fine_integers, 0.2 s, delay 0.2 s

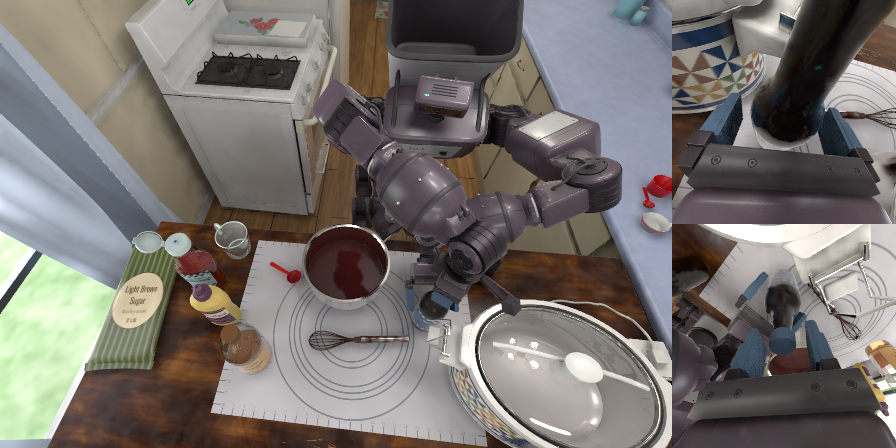R 785 -9 231, 0 0 -100, 88 -48 1, 50. L 778 -12 105, 89 8 -45, 9 -100 1, 94. Camera 1063 -200 861, -55 -8 -83, -11 99 -2
78518,-927,23099,26942,16067,36,5002,77780,-1152,10492,-26378,-1216,-16253,9400

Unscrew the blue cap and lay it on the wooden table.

78433,-908,22673,26908,16124,51,5002,78598,-1090,10171,-26397,-1180,-16289,9400
